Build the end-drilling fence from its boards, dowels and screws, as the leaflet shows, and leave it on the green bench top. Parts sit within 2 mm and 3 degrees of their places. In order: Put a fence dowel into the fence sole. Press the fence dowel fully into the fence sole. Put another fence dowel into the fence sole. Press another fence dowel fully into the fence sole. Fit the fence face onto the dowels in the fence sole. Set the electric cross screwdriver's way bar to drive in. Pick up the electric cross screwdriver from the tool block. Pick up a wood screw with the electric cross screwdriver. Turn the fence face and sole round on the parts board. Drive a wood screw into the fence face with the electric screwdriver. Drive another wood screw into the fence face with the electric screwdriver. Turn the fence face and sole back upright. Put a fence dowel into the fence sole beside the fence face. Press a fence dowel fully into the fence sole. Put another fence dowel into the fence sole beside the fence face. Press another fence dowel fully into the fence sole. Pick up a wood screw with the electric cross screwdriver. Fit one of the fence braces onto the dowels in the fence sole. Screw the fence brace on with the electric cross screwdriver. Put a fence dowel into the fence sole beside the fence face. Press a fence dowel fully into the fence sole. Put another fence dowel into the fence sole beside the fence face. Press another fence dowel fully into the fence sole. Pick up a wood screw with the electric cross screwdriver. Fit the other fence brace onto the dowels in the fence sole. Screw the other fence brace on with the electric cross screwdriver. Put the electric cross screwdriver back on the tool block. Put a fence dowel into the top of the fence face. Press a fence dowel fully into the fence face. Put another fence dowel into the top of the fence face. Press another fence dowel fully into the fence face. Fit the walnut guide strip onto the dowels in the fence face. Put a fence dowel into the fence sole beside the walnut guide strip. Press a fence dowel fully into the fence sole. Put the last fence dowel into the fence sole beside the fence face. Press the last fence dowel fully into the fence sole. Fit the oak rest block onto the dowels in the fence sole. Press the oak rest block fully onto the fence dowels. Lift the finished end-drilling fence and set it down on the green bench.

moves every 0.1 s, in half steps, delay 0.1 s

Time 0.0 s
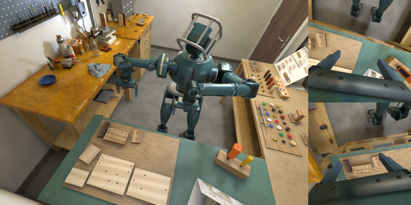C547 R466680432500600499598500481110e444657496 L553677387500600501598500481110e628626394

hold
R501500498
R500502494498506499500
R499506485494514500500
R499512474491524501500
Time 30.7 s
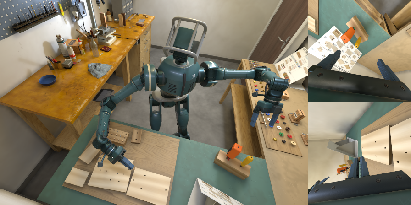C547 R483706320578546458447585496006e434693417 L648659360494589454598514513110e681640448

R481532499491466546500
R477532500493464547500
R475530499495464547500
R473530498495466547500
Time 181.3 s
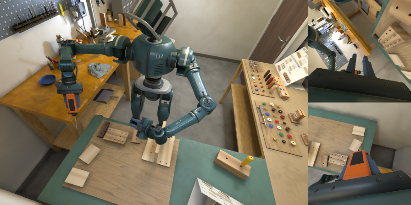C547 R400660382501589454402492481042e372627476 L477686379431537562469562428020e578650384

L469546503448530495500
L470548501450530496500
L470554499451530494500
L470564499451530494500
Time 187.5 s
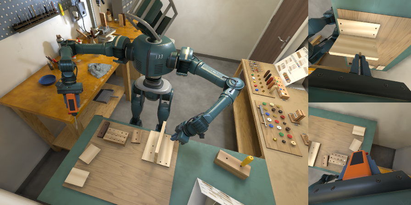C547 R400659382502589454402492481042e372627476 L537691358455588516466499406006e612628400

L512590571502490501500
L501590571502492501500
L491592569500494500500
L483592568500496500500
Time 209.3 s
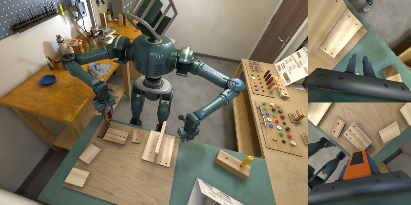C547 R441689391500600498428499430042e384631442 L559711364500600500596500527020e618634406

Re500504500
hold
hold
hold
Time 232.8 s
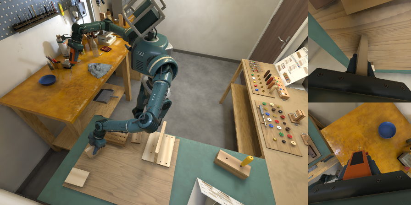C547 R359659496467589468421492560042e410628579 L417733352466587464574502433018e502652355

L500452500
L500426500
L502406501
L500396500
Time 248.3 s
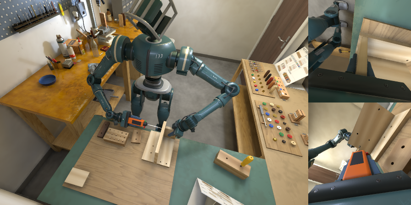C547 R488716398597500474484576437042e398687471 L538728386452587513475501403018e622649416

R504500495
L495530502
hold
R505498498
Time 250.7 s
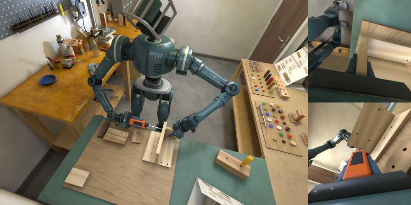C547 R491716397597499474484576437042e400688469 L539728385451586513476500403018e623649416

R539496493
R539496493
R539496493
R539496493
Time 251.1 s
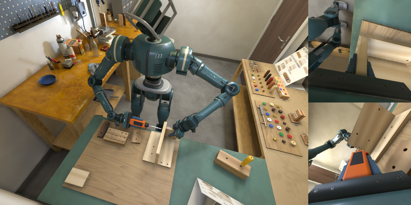C547 R491716397597499474484576437042e400688469 L539728385452587513476501403018e623649416

R539496493
R539496493
R539496493
hold
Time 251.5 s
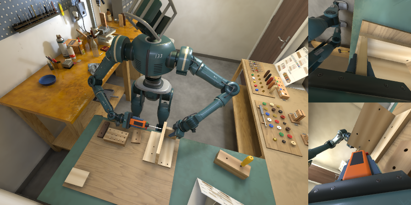C547 R491716397597499474484575437042e400689469 L539728385451587513476501403018e623649416

R539496493
R539496493
R541496494
hold
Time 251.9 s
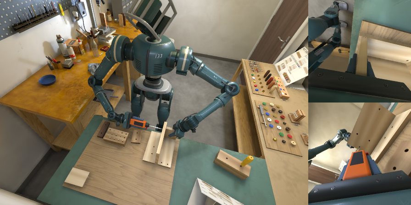C547 R492716396597499474483575436042e400689469 L539728385452587513476501403018e623649416

hold
hold
R539496493
R539496493
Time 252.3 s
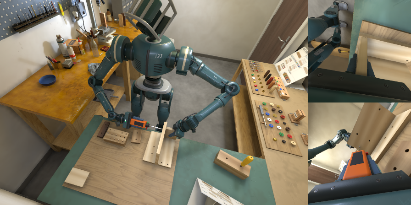C547 R492716396596499474483575436042e400689469 L539728385452587512476500403018e623649416

R539496493
R541496494
hold
hold
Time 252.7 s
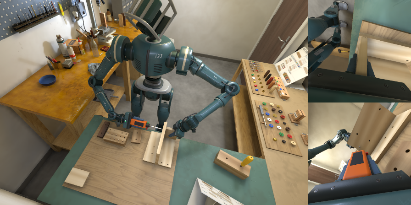C547 R493717396596499474483575436042e401689468 L540728385452587512476501403018e623649416

hold
R541496494
hold
hold
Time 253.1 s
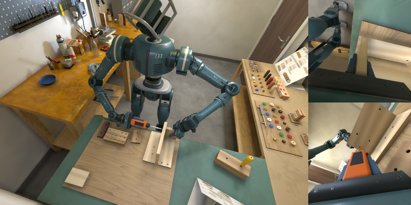C547 R493716396596499474483575436042e401689468 L540728385452587512476500403018e623649416

hold
hold
R538496495
R539496493
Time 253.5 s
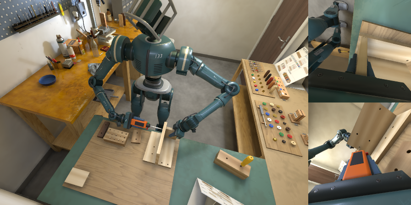C547 R493717396596499474483575436042e401689468 L540728385452587512476501403018e623649416

hold
R538496495
R540496496
hold
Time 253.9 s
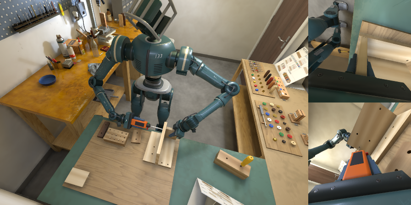C547 R494717396596499474483575436042e401689468 L540728385452587512476501403018e623649416

hold
R539496493
hold
R538496495
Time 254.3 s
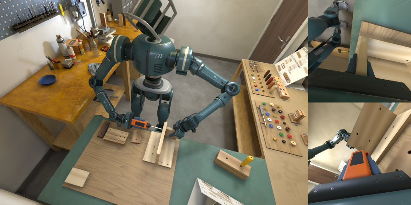C547 R494717396596499474483575436042e402689468 L540728385452587512476500403018e623649416

R540496496
hold
hold
R539496493
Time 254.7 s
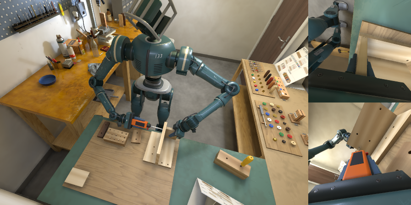C547 R494717396596499473483575436042e402690468 L540728385452587512476501403018e623649416

R539496493
hold
R540496496
hold
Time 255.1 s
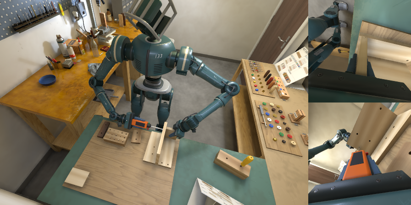C547 R495717395596499474483575436042e402690467 L540728385452587512476501403018e623649416

hold
R539496493
hold
R539496493
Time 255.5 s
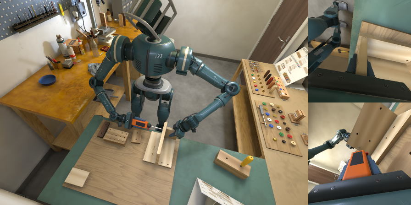C547 R495717395596499474483575436042e402690467 L540728385452587512476501403018e623649416

hold
R540496496
hold
R540496496
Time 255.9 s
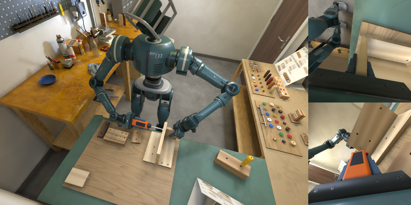C547 R495717395596499474483575436042e402690467 L540728385452587512476500403018e623649416

hold
hold
R540496496
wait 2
R541496494
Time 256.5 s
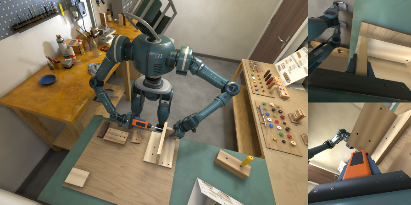C547 R496717395596499473483575436042e403690467 L540728385452587512476500403018e623649416

hold
hold
hold
hold
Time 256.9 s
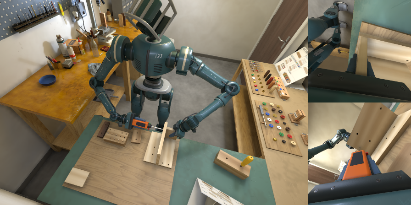C547 R496717395596499474483575436042e403690467 L540728385452587512476501403018e623649416

hold
hold
R540496496
hold
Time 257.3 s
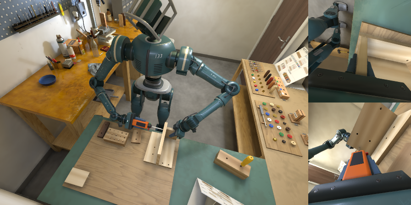C547 R496717395596499473483575436042e403690467 L540728385452587512477500403018e623649416

hold
R540494496
hold
R540496496
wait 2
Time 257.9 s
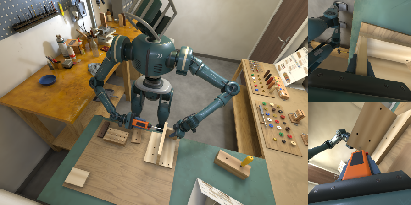C547 R496716395596499473483575436042e403690467 L540728385453587512477500403018e623649416

R530496499 L477518515
R521494501 L477510515
R502494505 L477506515
R483492511
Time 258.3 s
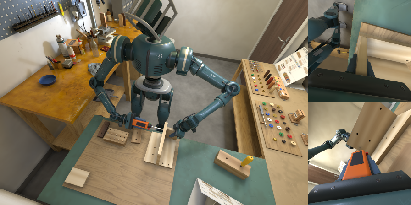C547 R496717395596499473483575436042e402690467 L540728385453588511477500403018e623648416

R467490513
R462488511
R465492508
R476500506
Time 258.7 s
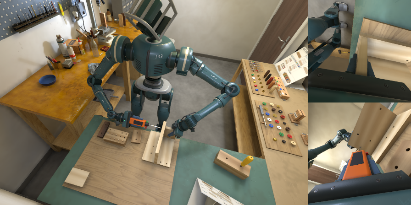C547 R490715397597500474484576438042e398687470 L538728386453587512475501403018e622649415

R486500503
R496500500
hold
hold
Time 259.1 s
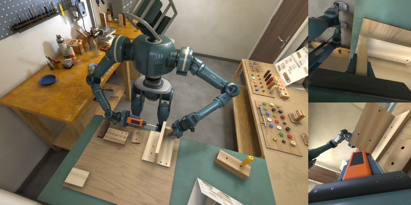C547 R487714398597499474484576437042e397686472 L538728386453587512475501403018e622649415

hold
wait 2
R498498499 L497506503501502503526
R483488500
R464474499 L499502502
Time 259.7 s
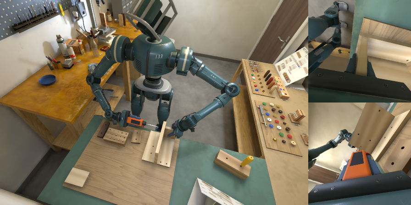C547 R486714398597499474484576437042e397686472 L538728386453587513475501403025e622649416

R436456499 L502498501
R416440500 L507490498
R404432500 L517470496
R401434501 L526450493
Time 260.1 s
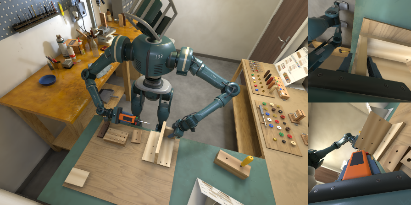C547 R472704399597500474484576437042e389679475 L539726386452587513475501403044e623649416

R399436500 L535436492
R399440500e464438523 L538430491
R397444500 L533426491
R393448500500502500500 L524424492497504501500
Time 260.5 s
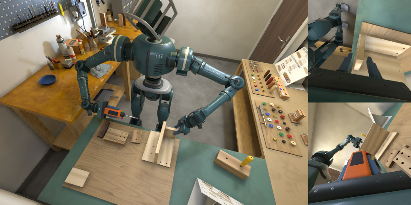C547 R450690399597500475484576437042e380666481 L546712384452587513475501403044e627641421

R391454499 L498422493489516500500
R391458499 L472424496481526499500
R389460499 L448436497475536499500
R393466500 L432450498470544499500
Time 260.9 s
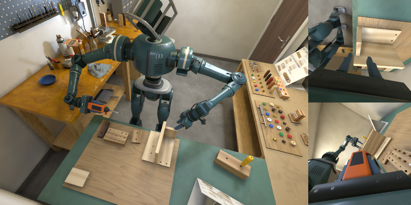C547 R426680400597500474483576437042e375656485 L544696383454588511462491408044e629637423

R417474499 L425464499468548499500
R445484498 L424472497468548501500e459512439
R473492498 L424480497468548501500
R492498499 L424486497468546501500
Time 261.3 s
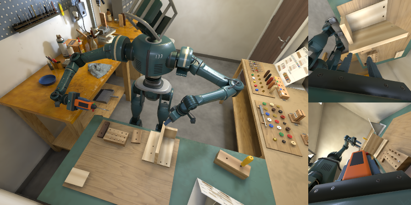C547 R410675400597500474483576437042e374653485 L528688382457590505433472432044e622640412

L425492499468546501500
L425494499466548500500
R500500500 L423498499466548500500
L423502499468546501500
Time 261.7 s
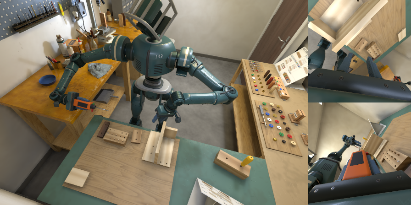C547 R410675400597500474483576437042e374654484 L512686382457590498414459469044e611643400

L424506497468546501500
L424506497466548500500
L423510499466548500500
L423514499468546501500e437504470
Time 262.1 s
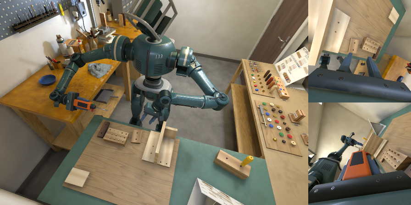C547 R410675400597500474483576437042e374654484 L495688382455589491411456511044e596647391

L423518499468546501500
L423520499466548500500
L423524499467548498500
L423528501468546501500
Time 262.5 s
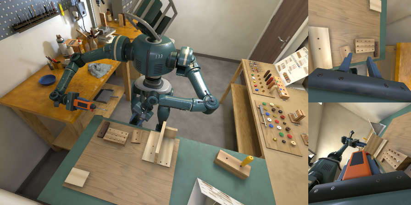C547 R410675400597500474483576437042e374654484 L479692382451586486422464552044e582648385

L423536501468546501500
L423544501466548500500
L425554499468546501500
L427564500470544499500e440518501
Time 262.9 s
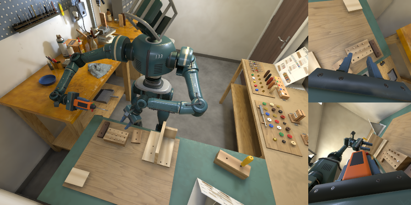C547 R410675400597500474483576437042e374654484 L462700382446582483446481582044e568652383

L437578502472540500500e442524506
L449584500477532500500e453530512
L468574501485522501500
L483552500493512502500
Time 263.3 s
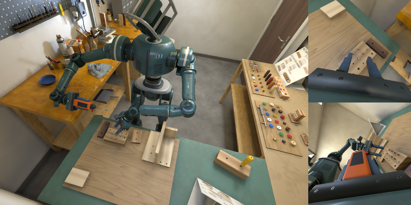C547 R410675400597500474483576437042e374654484 L449717382441579483471498596044e555657384

L496528500
L500510500500500500500
hold
hold
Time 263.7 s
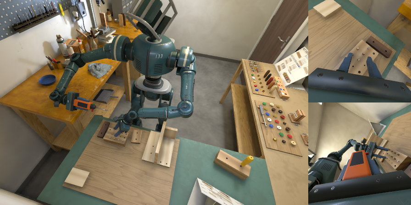C547 R410675400597500474483576437042e375653484 L447722382440579484474500597044e553660386

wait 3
L500506500500500500476
L501512503
L503522503
L503528503503500499500
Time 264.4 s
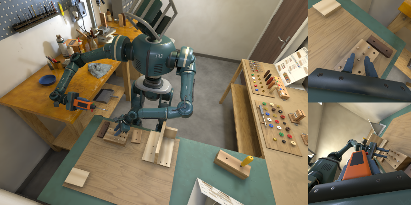C547 R410675400597500474483576437042e374653484 L447724383440579484474500597025e553661386

L501528503
L500524500
L502516501
L502510501
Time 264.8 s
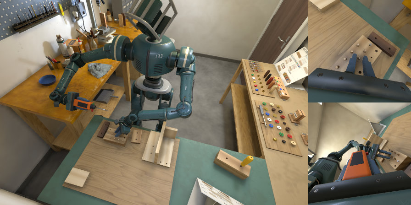C547 R410675400597500474483576437042e374653484 L448730383441579485474499597020e552664387

L500506500
hold
hold
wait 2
L500498500500500500480
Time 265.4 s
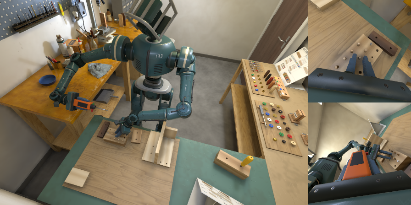C547 R410675400597500474483576437042e374653484 L448731383441579485474499597020e552665388

hold
hold
hold
hold
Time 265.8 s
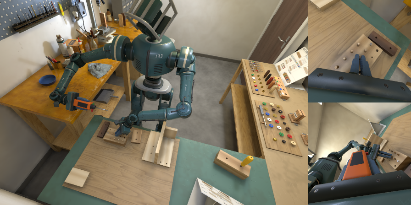C547 R410675400597500474483576437042e374653484 L448730383441579485474499597006e552665388

hold
L500490500
L503476499
L509456488
L516442476e520458480
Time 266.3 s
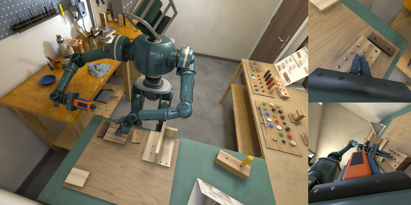C547 R410675400597500474483576437042e374653484 L448727383441579485474499597006e553664387

L528432461500502500500e533444476
L540426447e545440478
L548424437500502500500e551440483
L551426434500504500500
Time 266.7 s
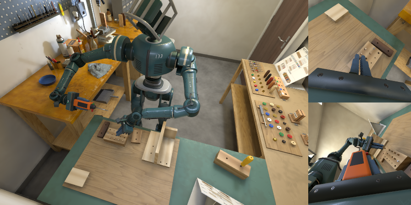C547 R410675400597500474483576437042e374653484 L455712373441579485475499597006e560653383

L555430433500506500500
L560434433500506500500
L562436432500506500500
L566440433500508500500
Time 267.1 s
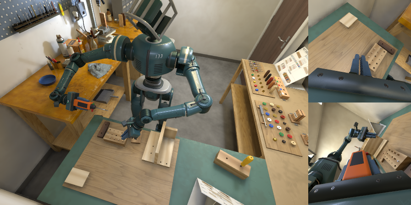C547 R410675400597500474483576437042e374653484 L467697358440579487478500598006e571642381

L569444432500510500500
L572450433500510500500
L576456435500512500500
L581460434500512500500
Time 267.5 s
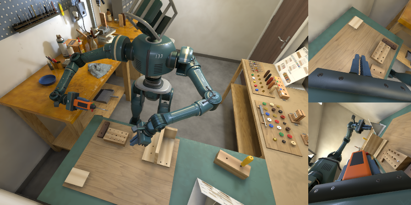C547 R410675400597500474483576437042e374653484 L482685343439579491485500599006e581638383

L584466436500514500500
L585474438500516500500
L588488442500518500500
L593502446500518500500
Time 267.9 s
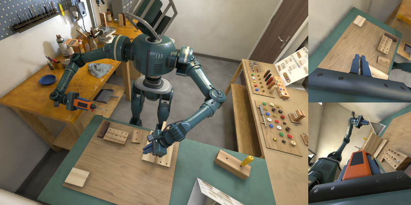C547 R410675400597500474483576437042e374653484 L500678329438578498496500600006e586637384

L594520456500520500500
L589538468498522499500
L576564486499522497500
L561582504501520498500
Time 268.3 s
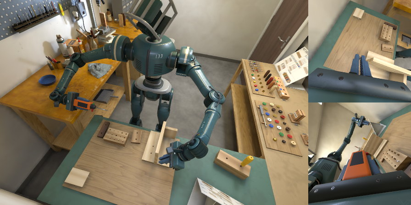C547 R410675400597500474483576437042e374653484 L520684320438578507511500599006e586639385

L541594522500516500500
L523600534498512499500
L506600545498510499500
L493598551500508500500
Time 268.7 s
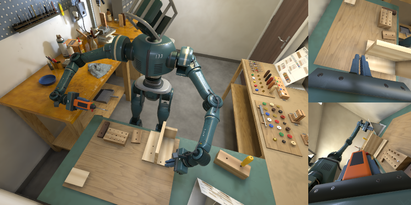C547 R410675400597500474483576437042e374653484 L527705326440579513522500598006e588648387

L483594556500506500500
L478588554e513532518
L481568544
L487544529
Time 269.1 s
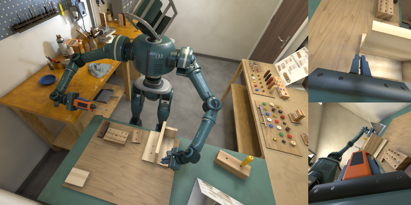C547 R410675400597500474483576437042e374654484 L524724337440579516525500597006e591656391

L494522517500502500500
hold
hold
hold
hold
